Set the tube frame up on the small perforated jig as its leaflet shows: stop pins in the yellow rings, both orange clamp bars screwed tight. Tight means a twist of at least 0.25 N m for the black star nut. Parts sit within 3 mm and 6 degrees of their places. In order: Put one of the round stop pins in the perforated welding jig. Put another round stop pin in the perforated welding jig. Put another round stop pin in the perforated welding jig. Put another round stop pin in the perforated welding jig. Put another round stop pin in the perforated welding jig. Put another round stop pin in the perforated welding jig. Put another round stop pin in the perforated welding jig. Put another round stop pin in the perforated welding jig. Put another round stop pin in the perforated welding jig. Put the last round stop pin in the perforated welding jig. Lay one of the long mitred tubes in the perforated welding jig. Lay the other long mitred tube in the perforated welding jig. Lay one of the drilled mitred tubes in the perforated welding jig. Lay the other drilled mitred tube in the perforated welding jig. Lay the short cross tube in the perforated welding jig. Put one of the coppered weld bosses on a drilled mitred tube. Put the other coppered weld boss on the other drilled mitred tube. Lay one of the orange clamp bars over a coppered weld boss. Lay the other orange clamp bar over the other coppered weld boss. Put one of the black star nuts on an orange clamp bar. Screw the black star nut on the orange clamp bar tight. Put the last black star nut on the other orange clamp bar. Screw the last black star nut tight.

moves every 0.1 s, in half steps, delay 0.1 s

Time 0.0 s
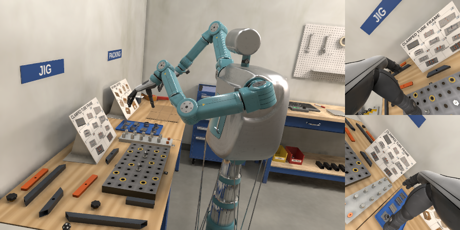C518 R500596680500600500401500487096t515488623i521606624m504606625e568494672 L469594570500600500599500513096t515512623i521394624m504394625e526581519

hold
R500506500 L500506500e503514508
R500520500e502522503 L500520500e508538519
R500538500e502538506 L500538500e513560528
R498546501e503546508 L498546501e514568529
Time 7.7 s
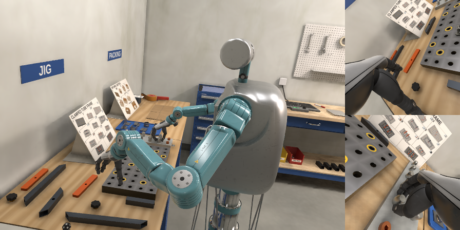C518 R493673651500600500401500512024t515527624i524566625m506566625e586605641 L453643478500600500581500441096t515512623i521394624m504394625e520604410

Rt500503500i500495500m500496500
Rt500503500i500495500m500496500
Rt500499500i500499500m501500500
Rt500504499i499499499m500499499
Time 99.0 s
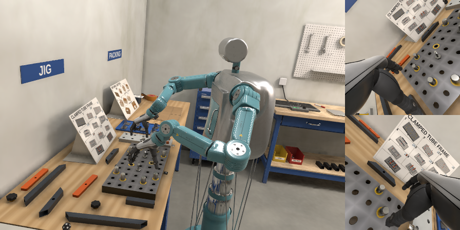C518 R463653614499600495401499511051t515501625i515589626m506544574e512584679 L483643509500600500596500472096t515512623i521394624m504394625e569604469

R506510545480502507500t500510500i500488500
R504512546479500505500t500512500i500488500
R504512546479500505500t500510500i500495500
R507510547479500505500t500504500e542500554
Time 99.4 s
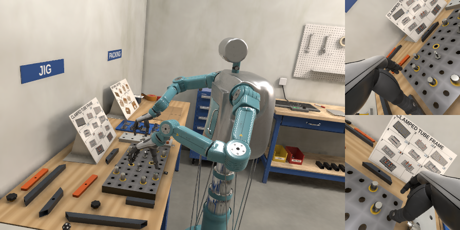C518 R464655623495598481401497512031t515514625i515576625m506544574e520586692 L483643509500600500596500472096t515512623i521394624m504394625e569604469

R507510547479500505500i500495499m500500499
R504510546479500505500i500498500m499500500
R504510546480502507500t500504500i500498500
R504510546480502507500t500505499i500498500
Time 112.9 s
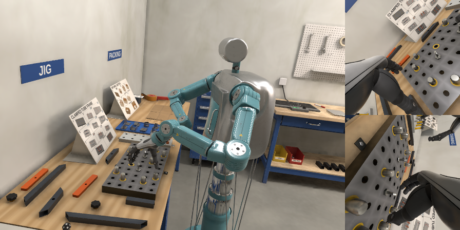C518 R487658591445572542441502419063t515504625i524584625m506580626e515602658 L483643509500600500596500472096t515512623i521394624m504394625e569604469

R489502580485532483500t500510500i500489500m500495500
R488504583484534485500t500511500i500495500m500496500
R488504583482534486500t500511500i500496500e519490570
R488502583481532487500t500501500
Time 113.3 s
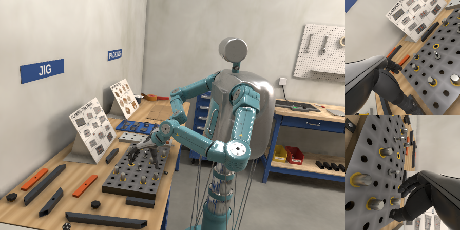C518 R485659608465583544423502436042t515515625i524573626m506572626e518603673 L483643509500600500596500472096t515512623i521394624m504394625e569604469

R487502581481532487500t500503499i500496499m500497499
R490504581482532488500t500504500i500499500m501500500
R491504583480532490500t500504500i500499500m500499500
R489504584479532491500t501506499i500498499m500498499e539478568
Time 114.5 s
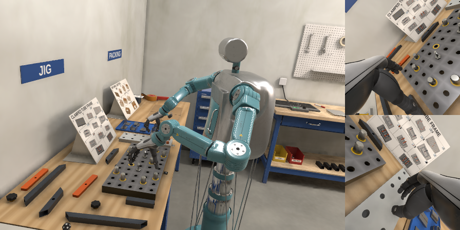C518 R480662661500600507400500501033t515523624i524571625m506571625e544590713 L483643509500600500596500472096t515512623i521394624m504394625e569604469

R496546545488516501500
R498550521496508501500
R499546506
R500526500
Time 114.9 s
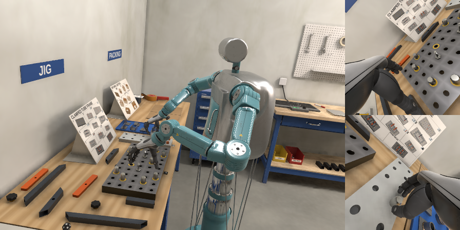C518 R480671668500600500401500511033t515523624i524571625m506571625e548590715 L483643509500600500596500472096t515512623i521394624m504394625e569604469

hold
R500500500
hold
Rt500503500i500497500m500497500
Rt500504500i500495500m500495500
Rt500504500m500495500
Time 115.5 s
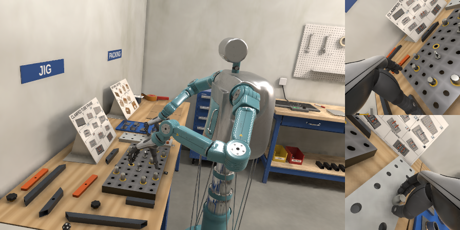C518 R480673668500600501401500511032t515523624i524570625m506570625e548592714 L483643509500600500596500472096t515512623i521394624m504394625e569604469

Rt500504500i500495500m500495500
Rt500503500i500495500m500495500
Rt500503500i500495500m500495500
Rt500503500i500495500m500495500
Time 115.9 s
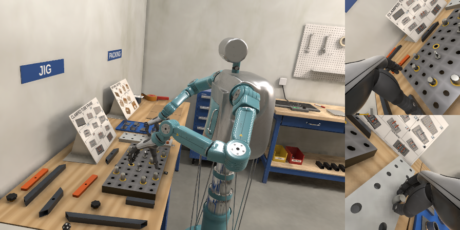C518 R480673668500600501401500511021t515528624i524564625m506564625e548592714 L483643509500600500596500472096t515512623i521394624m504394625e569604469

Rt500502499i500499499m500499499
Rt500507498i499498499m500498498
Rt501512496i499496498m500496497
R500494500t501512497i499495499m500495498
R499468498i499494498m500494498
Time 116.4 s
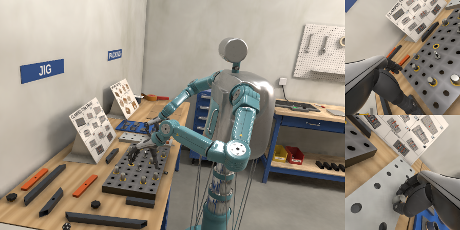C518 R480673668500600501401500511018t515529624i524562625m506562625e548592714 L483643509500600500596500472096t515512623i521394624m504394625e569604469

R498442494
R497434475
R492440451e477490492
R484456420e452508471
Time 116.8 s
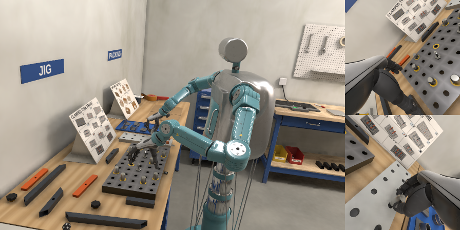C518 R479664666500600501401500511017t516530624i524562625m507562625e548589715 L483643510500600500596500472096t515512623i521394624m504394625e569604469

R480472398e438526451
R481480388e433534438
R481480388e434532429
R482480390e436528423
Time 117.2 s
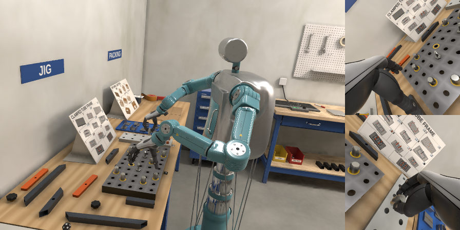C518 R476657646500600501401500511017t516530624i524562625m507562625e536593706 L482643509500600500596500472096t515512623i521394624m504394625e569604469

R482480390e439524416
R481482388e443518411
R481482388498500501500e446514406
R481480388e454508402
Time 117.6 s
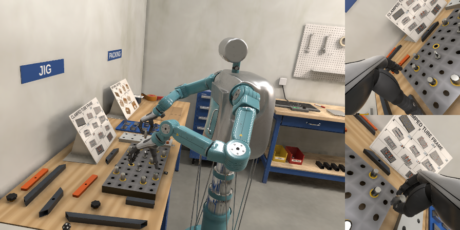C518 R472653623501600501401501511017t516530624i524562625m507562625e523598688 L483643509500600500596500472096t515512623i521394624m504394625e569604469

R480480391e460504398
R480480391e465498394
R482482390e473496391
R481480388e479490389
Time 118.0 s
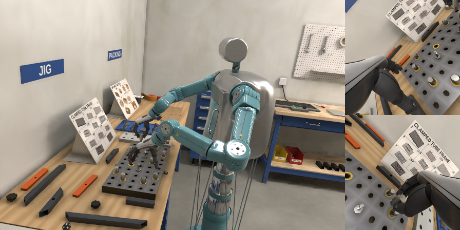C518 R467649599500600500401500511017t516530624i524562625m507562625e514599667 L483643509500600500596500472096t515512623i521394624m504394625e569604469

R482480390e488484388
R481484392e496482389
R483492399e501472393
R487518421e507478414
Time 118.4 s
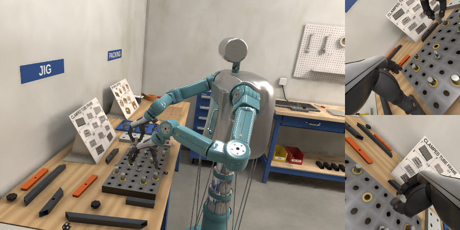C518 R463645575501600500401501511017t516530624i524562625m507562625e512596642 L482643509500600500596500472096t515512623i521394624m504394625e569604469

R488544447e516496434
R494570475e521520458
R498578494
R500572503
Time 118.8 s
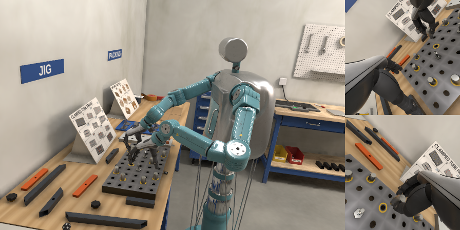C518 R461653563500600501401500511017t516530624i524562625m507562625e515594627 L483643509500600500596500472096t515512623i521394624m504394625e569604469

R500552503
R500526500
R500508500
hold
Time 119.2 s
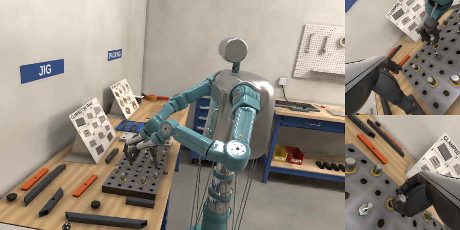C518 R461665563500600500401500511017t516530624i524562625m507562625e518599624 L483643509500600500596500472096t515512623i521394624m504394625e569604469

hold
hold
R501502502
R501504502503500500500
R500508500
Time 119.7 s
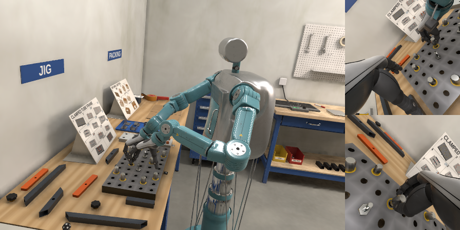C518 R461665563500600500401500511017t516530624i524562625m507562625e518599624 L483643509500600500596500472096t515512623i521394624m504394625e569604469

R500510500
R500510500
R500510500
R500512500
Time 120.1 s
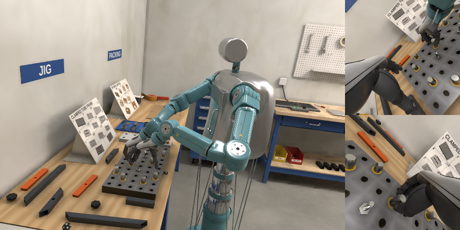C518 R461667563500600501401500511017t516530624i524562625m507562625e519600623 L483643509500600500596500472096t515512623i521394624m504394625e569604469

R500512500
R500510500
R500510500
R500508500
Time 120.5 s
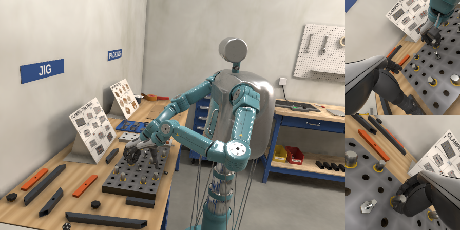C518 R461670563500600501401500511017t516530624i524562625m507562625e520601622 L483643509500600500596500472096t515512623i521394624m504394625e569604469

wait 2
Rt501508498i500497499m499497499
Rt500502500i500499500m500499500
Rt500499500i500501500m500501500
Rt500498500i500501500m501501500
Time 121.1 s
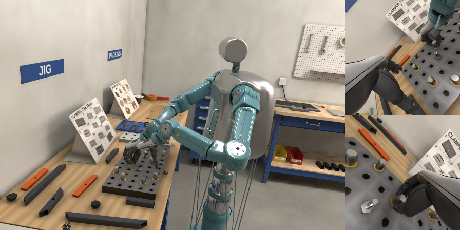C518 R461670563500600501401500511019t515529624i524563625m507563625e521601622 L483643509500600500596500472096t515512623i521394624m504394625e569604469

Rt500498500i500502500m500502500
Rt500498500i500503500m500503500
Rt500496500i500505500m500506500
Rt500497500
Ri500503500
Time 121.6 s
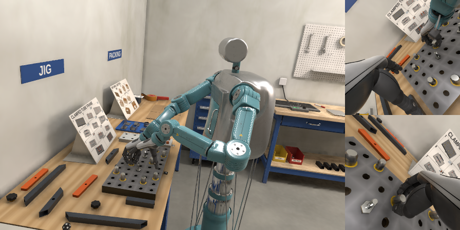C518 R461670563500600501401500511027t515525624i524567625m507568625e521601622 L483643509500600500596500472096t515512623i521394624m504394625e569604469

Ri500502500
R500492500
R500468500
R502448506
R509442526500498500500e468482558
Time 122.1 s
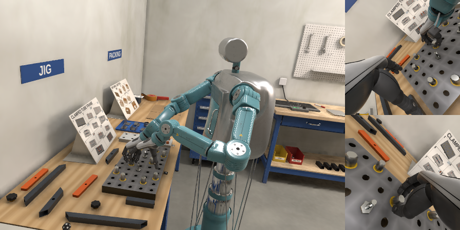C518 R461668563500600501401500511030t515524624i524570625m507569625e519600623 L483643509500600500596500472096t515512623i521394624m504394625e569604469

R518448549499492498500
R527462574500488497500
R532472593502486499500
R537474599500486500500e491494627
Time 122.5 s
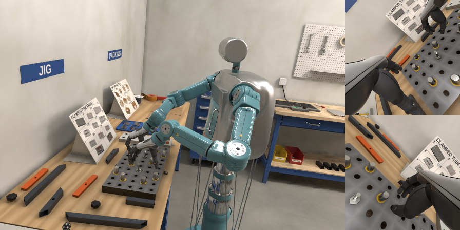C518 R465657572500600501400500506030t515524624i524570625m507570625e513598640 L483643509500600500596500472096t515512623i521394624m504394625e569604469

R538476601499486498500e502488625
R538476601500486497500e511484621
R538478596500484497500e519482612
R533480587502486499500e523480600
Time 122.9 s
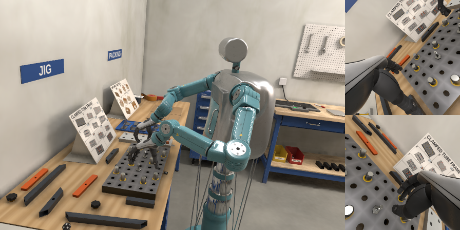C518 R473651593499600500400499496030t515524624i524570625m507570625e513596666 L483643509500600500596500472096t515512623i521394624m504394625e569604469

R528482576502488499500
R522488558500492497500
R515490541500494497500
R508496521
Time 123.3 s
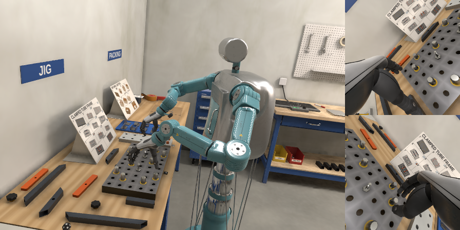C518 R479647609499600500401499487030t515524624i524570625m507570625e518593685 L483643510500600500596500472096t515512623i521394624m504394625e569604469

hold
hold
hold
B503503497
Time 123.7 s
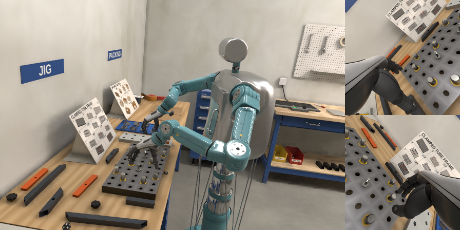C518 R480647612500600501401500485030t515524624i524570625m507570625e520592688 L483643509500600500596500472096t515512623i521394624m504394625e569604469

B509510489
B517518479
B525526469
B532533461
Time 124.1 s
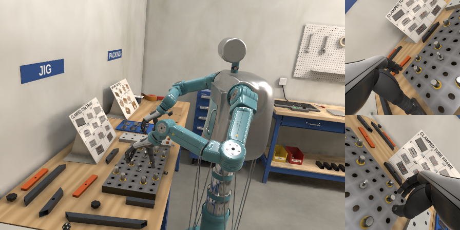C518 R478647612500600500401500489030t515524624i524570625m507570625e519592686 L477642509499600500595500469096t515512623i521394624m504394625e562604465

B538539455
B542542450
B545544447
B545545446
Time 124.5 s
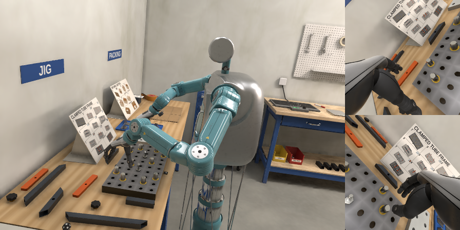C518 R466647610500600501400500502030t515524624i524570625m507570625e517592678 L451643508500600500590500456096t515512623i521394624m504394625e530604454

B544545447
B542542449
B538538454
B532533461
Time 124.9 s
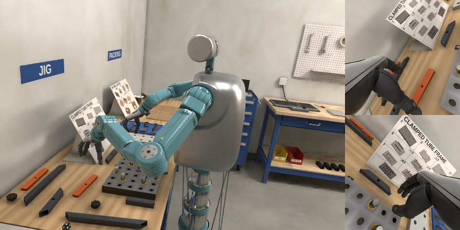C518 R451647610500600501402500518030t515524624i524570625m507570625e513592669 L420643512500600500582500442096t515512623i521394624m504394625e489604446

B525526469
B518518478
B510510488
hold
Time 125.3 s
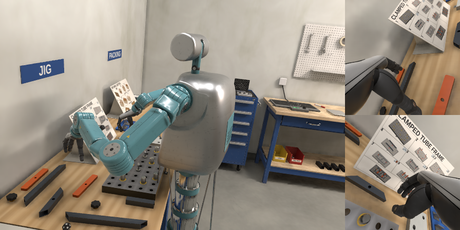C518 R442647612501600501404500528030t515524624i524570625m507570625e510592664 L402643517500600500576500434096t515512623i521394624m504394625e464604444

hold
hold
hold
hold
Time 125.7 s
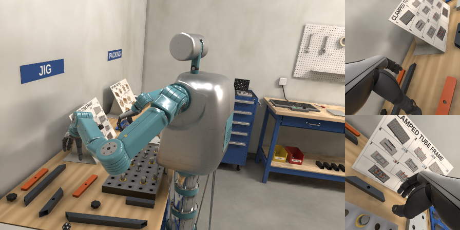C518 R442647612500600500404500528030t515524624i524570625m507570625e510592664 L402643518500600500575500434096t515512623i521394624m504394625e463604444

hold
hold
hold
hold
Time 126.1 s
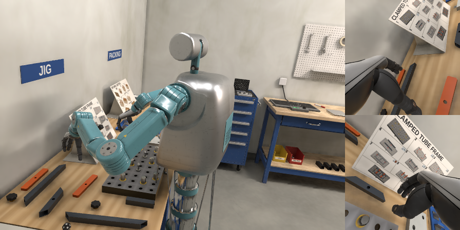C518 R442647612501600500404500529030t515524624i524570625m507570625e510592664 L401643518500600500575500434096t515512623i521394624m504394625e463604444

Li501500500m501500500
Li502500500
Li502500500m502500500
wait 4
L490506497505496496500t500498501i501505501m500502500
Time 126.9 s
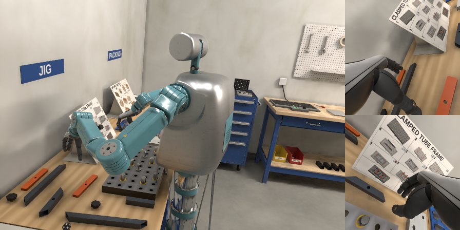C518 R442647612501600500404500529030t515524624i524570625m507570625e510592664 L401643518500600500575500434096t515512623i523394624m506394625e462604444

L479514495511490492500t500493501i500511501m500508500
L471520494515484487500t500488501i500514501m500512500
L468524493517482485500t500487501i500512500m500512500
L465524493519480486500i500511500m500512500
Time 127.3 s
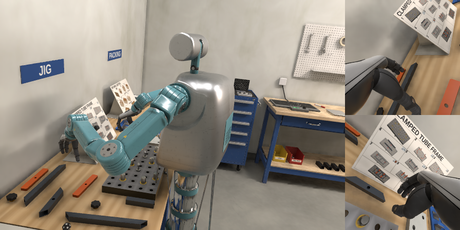C518 R442647612501600500404500529030t515524624i524570625m507570625e510592664 L398645517505600507579500439088t515507624i523406626m506401625e462605446

L464526491521480488500i500511500m500512500
L463528490522480489500t500497498i500510500m500512500
L464528491523480488500t500492499i500504500m500506500
L464526491523480488500t500490500i500503500m500505500
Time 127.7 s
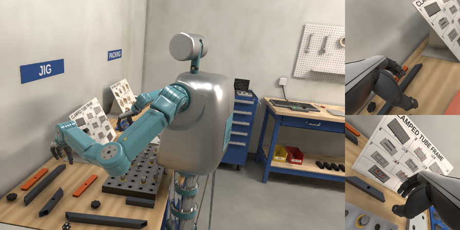C518 R442647612501600500404500529030t515524624i524570625m507570625e510592664 L390651516513596523587500451063t515496625i524420626m506417625e462609449

L464526491523480491500t500498500i500502500m500502500
L464526491521480492500t500490500i500508499m500508499
L466528490523478491500t500497500i500501500m500502500
L465528493524478492500t500496500i500498500
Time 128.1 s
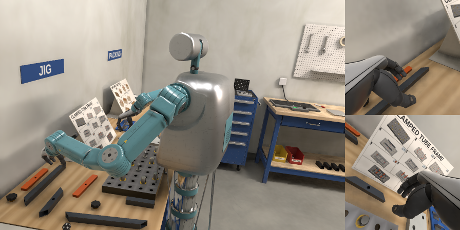C518 R442647612501600500404500529030t515524624i524570625m507570625e510592664 L383656515516590541594500465049t515488625i524424625m506423625e462612453

L464528491524480495500
L464526491524480495500
L467528492524480495500
L471532494522482496500
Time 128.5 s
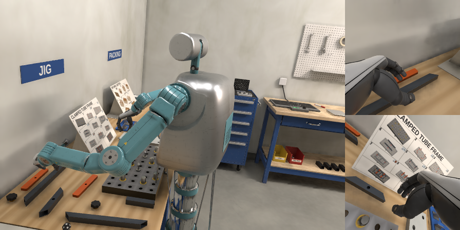C518 R442647612501600500404500529030t515524624i524570625m507570625e510592664 L376661514513581557597500477046t515484625i524423625m506423625e461616459

L476534495519484499500
L485536496510490500500
L496536498
L500524500
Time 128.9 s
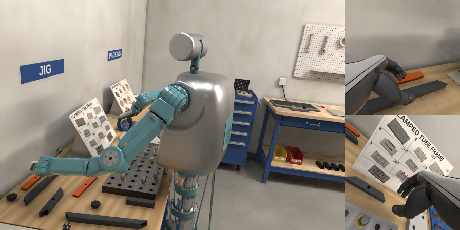C518 R442647612501600500404500529030t515524624i524570625m507570625e510592664 L370668513507571570599500490046t515484625i524422625m506423625e459619467

L500508500500500500500
hold
hold
L500510500t500497500i500503500m500503500
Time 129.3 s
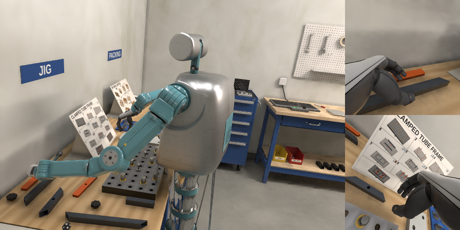C518 R442647612501600500404500528030t515524624i524570625m507570625e510592664 L370671513507571571599500490046t515484625i524422625m506423625e459619468

L500522500t500495500i500505500m500505500
L498530501t500499500i500501500m500501500
L500534500t500492499i500504500m500504499
L500528500t500498500i500502500m500501500
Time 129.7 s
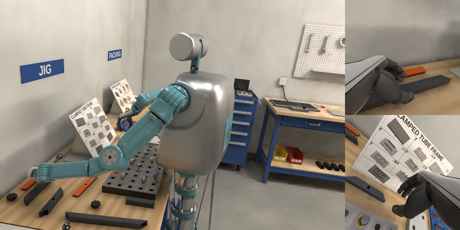C518 R442647612501600500404500529030t515524624i524570625m507570625e510592664 L370675513507571570599500490040t516481625i524426625m506427625e458619471

L500522500t500495499i500503499m500503499
L499512498t500501500i501500500m500500501
L500506500i500499500
hold
